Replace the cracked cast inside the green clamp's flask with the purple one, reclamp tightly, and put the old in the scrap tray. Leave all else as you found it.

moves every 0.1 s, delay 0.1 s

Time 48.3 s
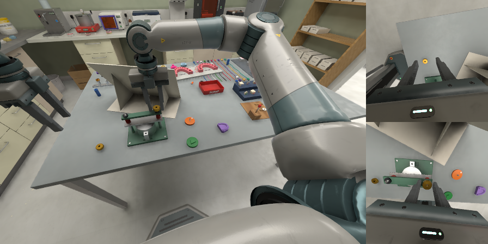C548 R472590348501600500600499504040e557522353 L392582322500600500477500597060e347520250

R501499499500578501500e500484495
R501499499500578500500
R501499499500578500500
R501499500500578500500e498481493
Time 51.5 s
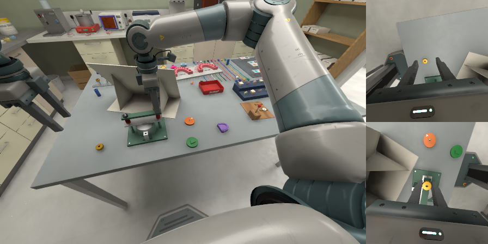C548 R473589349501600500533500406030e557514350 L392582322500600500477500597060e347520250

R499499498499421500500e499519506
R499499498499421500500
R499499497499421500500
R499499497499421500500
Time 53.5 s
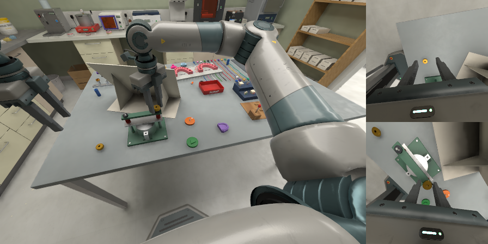C548 R472589348500600500564500577040e557527354 L392582322500600500477500597060e347520250

R501499499500578500500e500485496
R501499499500578500500
R501499499500578501500
R501499499500578501500
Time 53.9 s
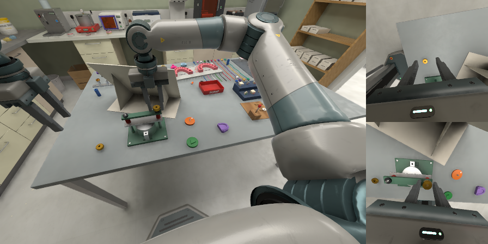C548 R472589348501600500600499504040e557522353 L392582322500600500477500597060e347520250

R502499499500578500500e500484495
R502499499500578500500
R501499499500578500500
R501499499501578500500
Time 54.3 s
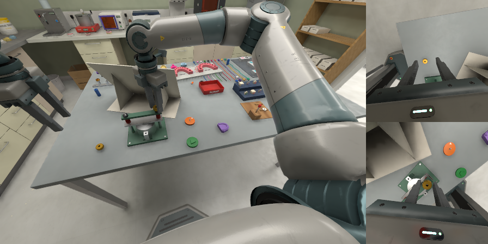C548 R472589348500600500569500428040e557517351 L392582322500600500477500597060e347520250

R501499499500578500500e497483494
R501499500501579500500
R501499500500580500500
R501499500501581500500e496479491
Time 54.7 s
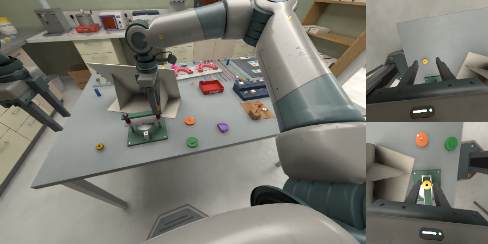C548 R472589348501600500491500400040e556511349 L392582322500600500477500597060e347520250

R502499500500582500500
R502499499500582500500
R501499499501582500500e494476488
R501499499501582500500
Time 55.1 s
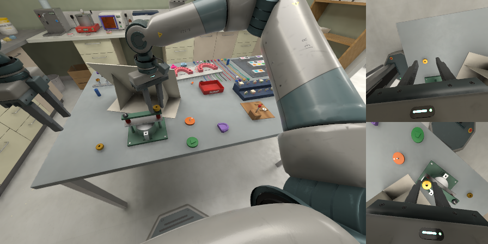C548 R472589349500600500417500444040e555504346 L392582322500600500477500597060e347520250

R501499499501582500500
R502498500500582500500e490473484
R502499499500582500500
R502499500500564500500
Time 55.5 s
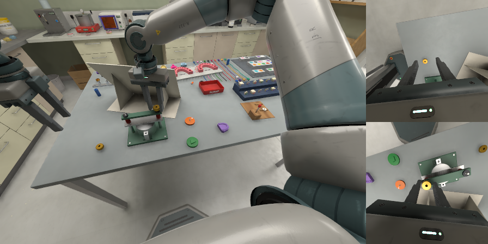C548 R472589348500600500405500530040e553496342 L392582322500600500477500597060e347520250

R501499499500518500500
R501499499500471500482
R501499500500439500500
R502499500500425500500
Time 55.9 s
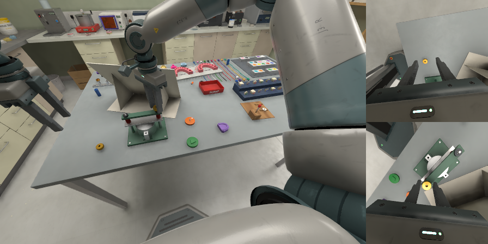C548 R472589349500600500422500563036e552492339 L392582322500600500477500597060e347520250

R501499501500420501500e508529517
R501499501500418501500
R500499501500417501500
R500499501500417501500e505527513
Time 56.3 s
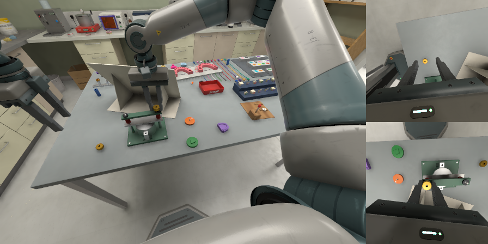C548 R472589348501600500401501485031e554500344 L392582322500600500477500597060e347520250

R500499501500417501500
R499499500500418501500
R499499500499419501500e503524510
R499499500499420501500
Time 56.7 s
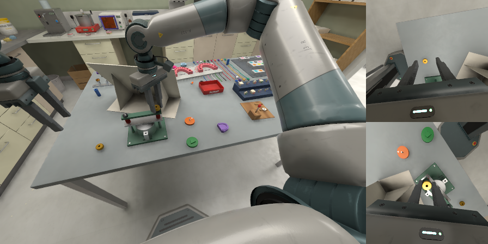C548 R473589348501600500450501413031e556508348 L392582322500600500477500597060e347520250

R499499499499420501500
R498499499499420501500
R498499499499421501500e500520507
R499499498499421501500
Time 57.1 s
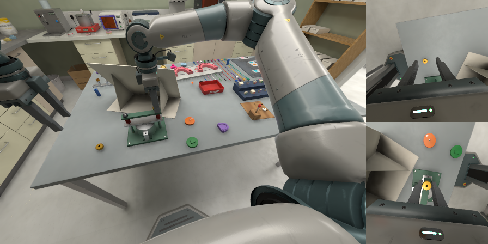C548 R473589349501600501534500406031e557514350 L392582322500600500477500597060e347520250

R499499498499421500500
R499499498499421500500
R499499497499421500500e498518505
R499499497499421500500
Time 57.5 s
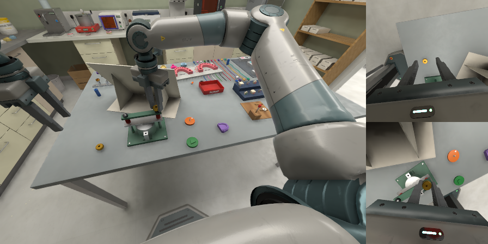C548 R472589349500600501593500463031e557520352 L392582322500600500477500597060e347520250

R500499497499421500500
R500499497499421500500
R501499497499421500500e497516504
R501499497500421500500
